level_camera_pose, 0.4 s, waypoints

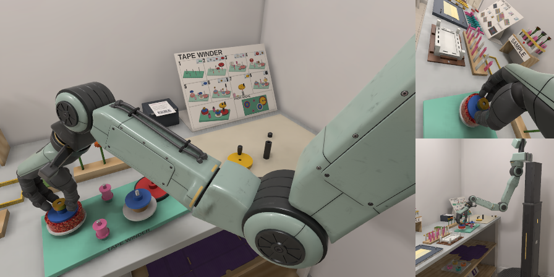R -318 396 359, 0 100 0, -98 0 21, 32, tips 19 30 149, 31 82 150, 8 82 150, -13 48 80. Base. Camera 483, 0 54 84, 100 0 0
R421599340500600500402500521032t500500500i500500500m500500500r500500500 B500500500

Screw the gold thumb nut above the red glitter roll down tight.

R421599340500600500400500491033i500501500m500500501
